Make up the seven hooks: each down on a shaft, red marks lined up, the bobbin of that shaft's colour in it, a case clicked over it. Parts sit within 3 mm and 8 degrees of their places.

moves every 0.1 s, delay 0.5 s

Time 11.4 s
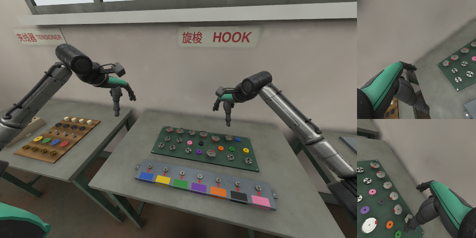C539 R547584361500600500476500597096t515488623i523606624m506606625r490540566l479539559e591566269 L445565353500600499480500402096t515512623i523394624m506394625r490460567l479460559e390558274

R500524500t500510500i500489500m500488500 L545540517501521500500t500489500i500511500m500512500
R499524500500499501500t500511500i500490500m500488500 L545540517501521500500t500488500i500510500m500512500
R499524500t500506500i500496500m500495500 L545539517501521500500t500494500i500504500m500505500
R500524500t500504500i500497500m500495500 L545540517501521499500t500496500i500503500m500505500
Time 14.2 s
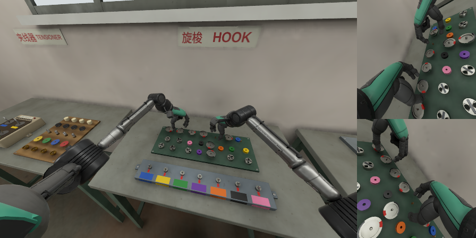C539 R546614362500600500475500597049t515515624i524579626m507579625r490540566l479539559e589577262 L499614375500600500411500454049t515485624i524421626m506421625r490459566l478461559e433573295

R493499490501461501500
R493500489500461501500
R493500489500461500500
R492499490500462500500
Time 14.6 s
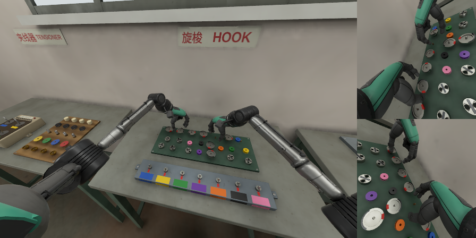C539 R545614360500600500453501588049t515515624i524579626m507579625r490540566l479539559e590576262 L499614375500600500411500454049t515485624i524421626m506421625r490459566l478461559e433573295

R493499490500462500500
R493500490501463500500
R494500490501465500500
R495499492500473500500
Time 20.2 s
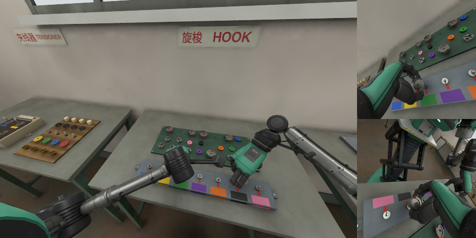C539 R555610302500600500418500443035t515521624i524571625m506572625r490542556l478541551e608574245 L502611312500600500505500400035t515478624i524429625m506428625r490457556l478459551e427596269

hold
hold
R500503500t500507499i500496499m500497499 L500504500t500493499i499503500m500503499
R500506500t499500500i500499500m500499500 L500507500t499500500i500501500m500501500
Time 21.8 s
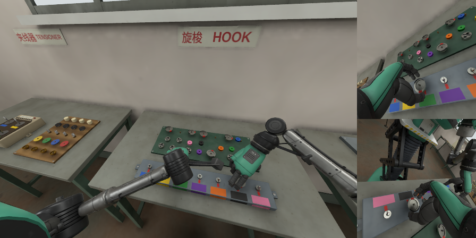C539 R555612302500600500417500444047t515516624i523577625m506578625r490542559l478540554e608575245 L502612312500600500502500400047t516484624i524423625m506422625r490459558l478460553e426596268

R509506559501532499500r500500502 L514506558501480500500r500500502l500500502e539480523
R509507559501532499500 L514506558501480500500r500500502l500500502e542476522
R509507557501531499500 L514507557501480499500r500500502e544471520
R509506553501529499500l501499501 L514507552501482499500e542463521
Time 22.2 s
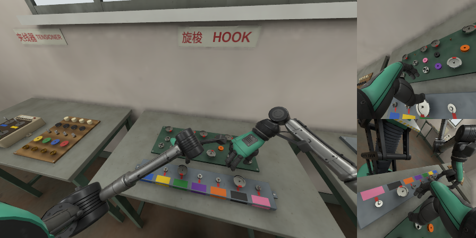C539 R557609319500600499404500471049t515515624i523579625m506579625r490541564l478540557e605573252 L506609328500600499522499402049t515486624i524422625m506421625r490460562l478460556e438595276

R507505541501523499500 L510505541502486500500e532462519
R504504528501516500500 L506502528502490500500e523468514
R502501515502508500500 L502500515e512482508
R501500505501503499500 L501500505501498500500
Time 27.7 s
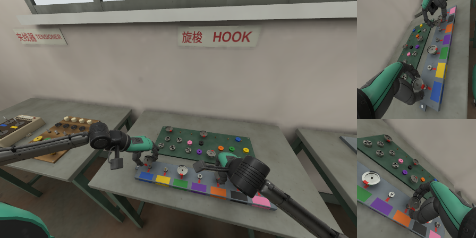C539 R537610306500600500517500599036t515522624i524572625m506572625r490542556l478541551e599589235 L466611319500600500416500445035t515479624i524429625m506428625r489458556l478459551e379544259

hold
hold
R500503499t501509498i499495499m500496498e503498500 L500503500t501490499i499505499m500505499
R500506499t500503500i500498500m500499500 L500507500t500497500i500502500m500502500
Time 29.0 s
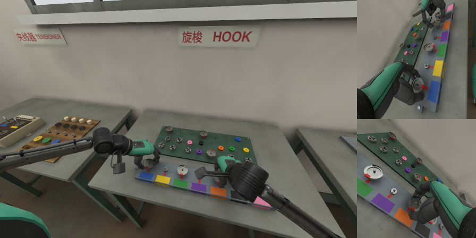C539 R537615306500600500513500599040t515519624i524574625m506574625r490542556l478541551e602588232 L467616319500600500415500447039t515481624i524427626m506426626r489458556l478459551e379547259

R496500557500478500500r500500502l501500502 L515500554500488500500r500500502l500500502
R496503562500475501500r500500502 L517503558500487500500r500500502e534535534
R496505563501475501500r500500502l501500502 L517505558500487500500r500500502l500500502
R496506563501475501500r500500502l500500502 L517506558501487500500r500500502
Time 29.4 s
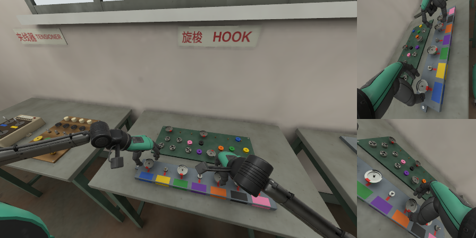C539 R537609308500600500509500600049t515515624i524579625m506579625r490540559l479539554e601587236 L467610321500600500416500446049t515485624i524421626m506421626r490460559l478461554e379546260

R495506562501475501500r500500502 L517507557501488500500r500500502l501500502
R496506559502476501500l500500501 L516507554501488501500
R496506555502478501500 L515506550501489501500
R497505544502483501500 L512505540501491500500
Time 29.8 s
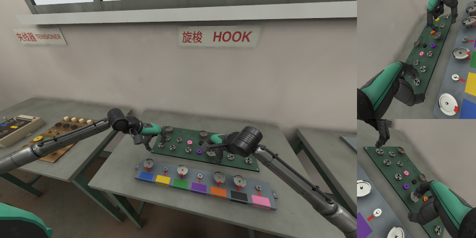C539 R535609329501600499479501598049t515515624i524579625m506579625r490540563l479539557e598584247 L473610341501600499425500434049t515485624i523421626m506421626r490460563l478461557e390561271

R498503531501488501500 L508504529501493500500
R499502516501493500500 L504502515
L501500505
hold
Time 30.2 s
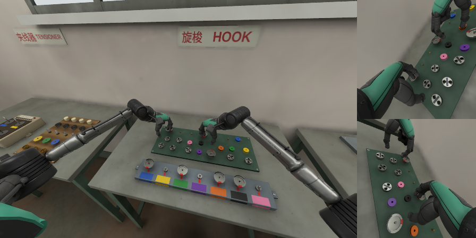C539 R532612355500600499446501584049t515515624i524579625m506579625r490540566l479539559e588577264 L480612365500600499438499422050t515485624i523421626m506421626r490460566l479461559e407569285

hold
hold
hold
hold
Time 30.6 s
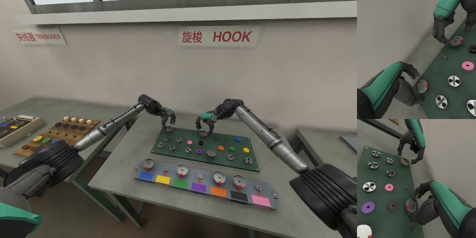C539 R531614369500600499431501572049t515515624i524579625m506579625r490540566l479539559e576569274 L484614378500600499446499416050t515485624i523421626m506421626r490460566l479461559e418570291

hold
R500513500 L500513500
R501525500 L500525500
R500521500 L500521500
L500507500501500500500
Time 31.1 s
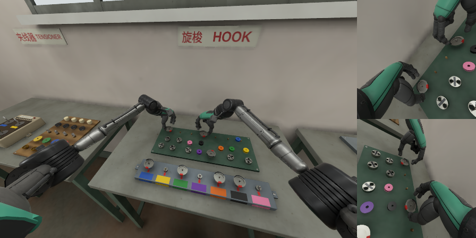C539 R531614369500600500431500572049t515515624i524579625m506579625r490540566l479539559e576569274 L484614378500600500446500416050t515485624i523421626m506421626r490460566l479461559e418570292

hold
hold
R500500499
hold
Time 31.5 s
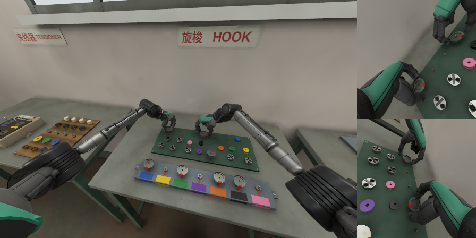C539 R531620369500600500431500572049t515515624i524579625m506579625r490540566l479539559e575571274 L484621378500600499446500416050t515485624i523421626m506421626r490460566l479461559e419572291

Rt500506500i500494500m500494500 Lt500494500i500506500m500506500
R500499500500498500500t500511500i500489500m500489500 L500500500500502500500t500489500i500511500m500512500
Rt500512500i500488500m500488500 Lt500488500i500512500m500513500
R500499500t500502500i500499500m500499500 L500499500t500499499i500501499m500501499
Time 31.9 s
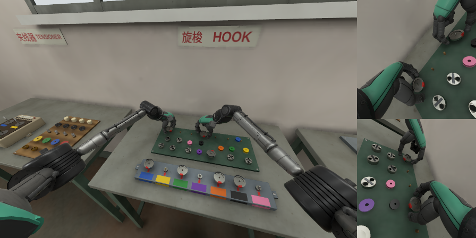C539 R531621369500600500431500572049t515515624i524579625m506579625r490540566l479539559e574571274 L484621378500600500446500416050t515485624i523421626m506421626r490460566l479461559e419572291

Rt500507498i499500499m500499498r500500498l500500499 Lt500493498i500501499m500501498r500500499l500500499
Rt501513497i499498499m500497498r500500497l501500497 Lt501488497i499503498m500503497r500500497l500500497
R500492500i499495499m500495498 L500492500t501487498i499505499m500505498l501500497
R500479500t500513498i499493499m500492498r500500497l501501497 L500479500t501488498i499507499m500507498r500500497
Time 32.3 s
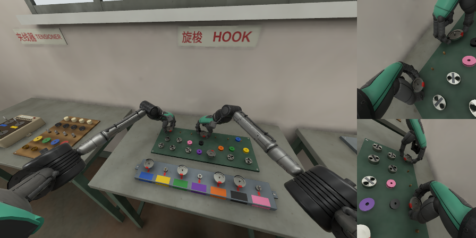C539 R531621369500600500429500571037t515520625i524572626m506572626r490540566l479539559e574571274 L483621378500600500445500417037t515480625i524428626m506428626r490460566l479461559e419572291

R504474493r500500497 L503474493500502500500r500500497l501499498
R511481480500501500500l500500498e528504486 L509481480500505500500l500500498e489494498
R520490464500503500500t501513497r500500497l500500498 L517489465500509500500r500500497l500500498
R527492451500504500500 L524491452500513500500l500500498
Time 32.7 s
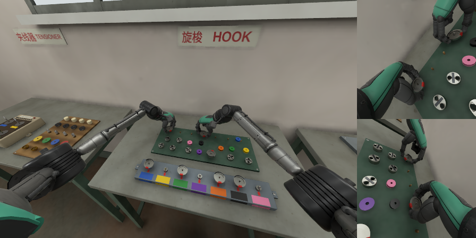C539 R531621369500600500429500571036t516522624i524572625m506573625r490540564l479539557e574571274 L483621378500600500445500417036t515478624i524428625m506427625r490460564l479461558e419572291

R532491443500504500500r500501497l500501498 L528491444499515500500r500499497l500499498
R533491441499504500500 L528490442499516500500
R532492441498504500500 L528491442499516500500
R531492441499504500500r499501499l500501499 L528492442499516500500r500499498l500499498
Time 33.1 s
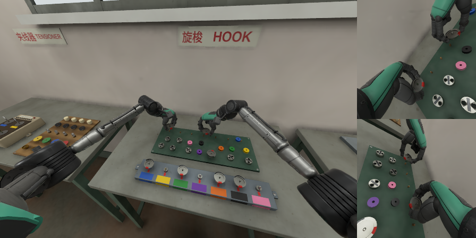C539 R534612364500600500430500572035t515522625i524571625m506572625r490540560l479540555e581571271 L486613373500600500441501420035t515478624i524428625m506428625r490460561l479461555e416570290

R532493441499504500500 L529493443500516500500
R533496441499504500500 L529496443500516500500
R532499442499504501500r500501499l500501499 L528499443499516500500m500506499r499498499l500499500e506505500
R530501445499504501500 L527500446499515500500e509505502
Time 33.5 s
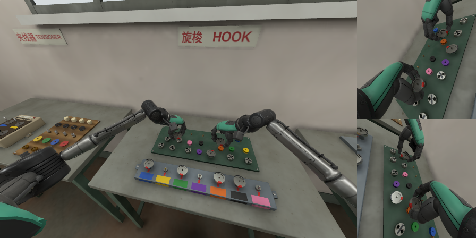C539 R548609341500600501435499576035t515522624i524571625m506572625r491541557l479540552e601576253 L498609350500600501425500434035t515478624i524428625m506428625r490459558l479460553e411571287

R525504453498504500500 L523503454499513500500
R518510465 L517510466499509500500
R511511480499501500500 L510511480500506500500
R505506492 L504506492
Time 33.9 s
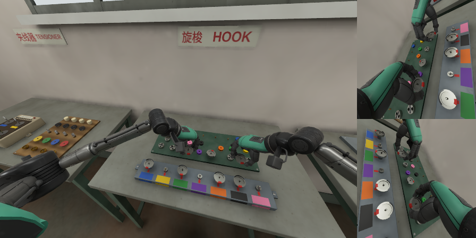C539 R562607317500600501440499580035t515522624i524571625m506572625r490541557l478541552e617571229 L510607326500600501412500453035t515478624i524428625m506428625r490459556l478459551e410573285

hold
hold
hold
hold
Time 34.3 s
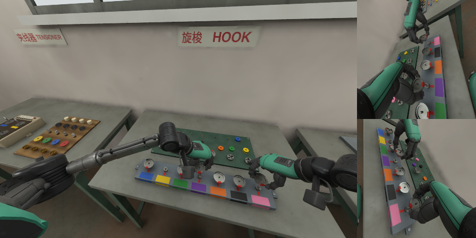C539 R571610300500600500443500582035t515522624i524571625m506572625r490542556l478542551e627551209 L519610309500600500405500468035t515478624i524428625m506428625r490457556l478458551e414576285

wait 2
R500503499 L500503500
R501506499500499500500 L500506500
R500508499 L500508500
R500507500 L500507500
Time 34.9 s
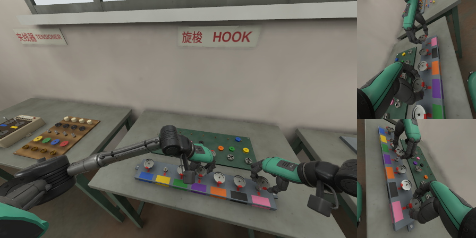C539 R572611299500600500444500583035t515522624i524571625m506572625r490542556l478542551e628547207 L519610308500600500405500470035t515478624i524428625m506428625r490457556l478458551e415577285

R500505500 L499505500
hold
hold
hold
R500503500t500506499i500497499m500496499 L500504499t500494499i500503499m500503499
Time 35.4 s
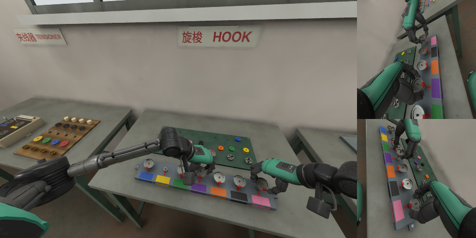C539 R572613298500600500443500582035t515522624i524571625m506572625r490542556l478542551e628548207 L520613308500600500405500470035t515478624i524428625m506428625r490457556l478458551e415578284

R500506500t500499500i500499500m500499500 L500507499t501500500i500501500m500501500
R500505500i500501500m500501500 L500505500t500501500i500499500m500499500
Rt500499500i500502500m500502500 L500501500t500502500i500498500m500498500
R500500499t500499500i500503500m500503500 Lt500502500i500498500m500498500
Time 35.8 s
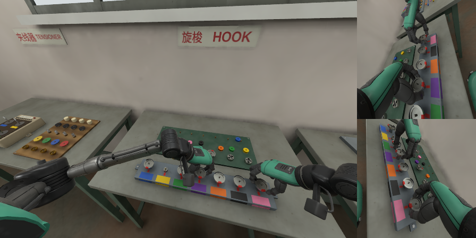C539 R572614298500600500443500582035t515522624i524571625m506572625r490542556l478542551e627549207 L519614308500600500405500470035t515478624i524428625m506428625r490457556l478458551e414578284

R500498499t500498500i500503500m500503500 L500498499t500502500i500497500m500497500
R500488500t500496500i500504500m500504500 L500488500t500504500i500496500m500496500r500501504l501502502
R500479502500501500500t500497500m500502500r500500503l501498502 L500479501500499500500i500496500l500501503
R501481514500504500500r500499504l500499503 L504481506500492500500r500502507l501502505
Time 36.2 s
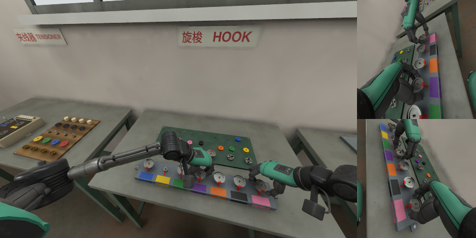C539 R572616298500600500443500582038t515520624i524572625m506573625r490542556l478542551e627550207 L519616308500600500405500470038t515480624i524427625m506426626r490457556l478458551e414579283

R502490529500507500500r500498508l500499504 L508490512500484500500r500500504l500501504
R504496546500512500500r500499506l500499503e487547531 L512497520500476500500r500499503
R506500557500515500500l501497504 L515499525500469500500r500500502l500500502
R505503562500516500500r500500502l501498503 L517500527500466500500
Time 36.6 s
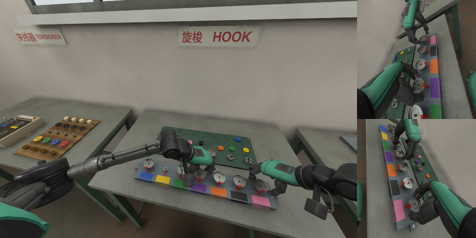C539 R572613298500600500443500582045t515517624i524576625m506578626r490542556l478542551e627548207 L519613308500600500405500470045t515483624i524423625m506423626r490458558l478459552e414578283

R505506562500517500500r500500502l501499503 L517501527500465500500l501500502
R505507562501517499500 L517504526500465500500r500501501
R505507562501517499500 L516507526501465500500
R505507560501516499500l500501501 L516509525501467500500r500501501l500501501e541503503
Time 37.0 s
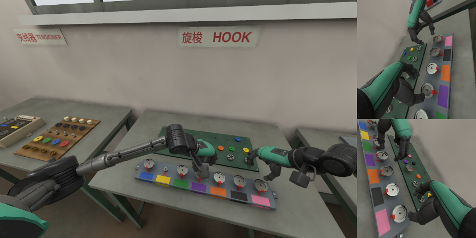C539 R573609313500600500454500589047t515516624i524577625m506578626r490540564l478540555e625559214 L523609314500600500416500446048t515485624i524421625m506422626r490458563l478460557e419579286

R505507556501515499500 L515509524501469500500r500500501e539500502
R504506544501512499500 L512507519501476500500e533499501
R503504530501508499500 L508505512501483500500e523498499
R502502515502505499500 L504502505501491500500e512499500
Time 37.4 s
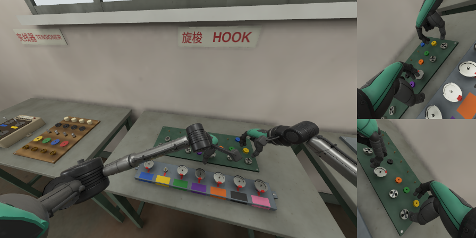C539 R575611339499600499476501597047t515516624i524577625m506578626r490540566l479538559e614574235 L530610326500600499453499412048t515485624i524421625m506421626r490459565l479460559e435584288

L501500501
hold
hold
hold
